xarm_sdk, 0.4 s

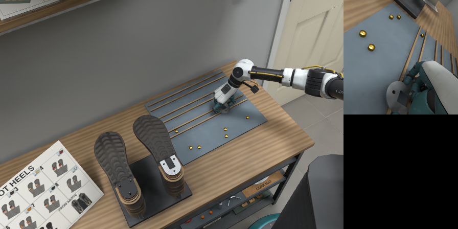R 389 -535 791, -1 0 -100, 82 57 -1, 33, tips 15 14 110, 15 80 110, 6 43 73, -10 40 65, -21 39 58. Base. Camera 454 348 1956, 12 -58 -81, -99 -10 -7
arm.set_servo_cartesian([388.7, -535.4, 790.6, -179.5, -0.5, 124.8])
arm.set_gripper_position(291)
arm.move_thumb(15.2, 13.7, 109.8)
arm.move_index(15.5, 80.0, 110.3)
arm.move_middle(6.3, 43.3, 73.4)
arm.move_ring(-9.9, 40.2, 65.1)
arm.move_little(-21.2, 39.3, 58.3)
base.move(0.0, 0.0, 0.0)

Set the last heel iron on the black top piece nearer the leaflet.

arm.set_servo_cartesian([388.4, -535.5, 792.8, -179.5, -0.5, 124.8])
arm.set_gripper_position(145)
arm.move_thumb(16.3, 26.6, 107.9)
arm.move_index(17.5, 66.1, 107.3)
arm.move_middle(6.3, 43.3, 68.3)
arm.move_ring(-9.8, 40.0, 60.1)
arm.move_little(-20.5, 39.2, 54.3)
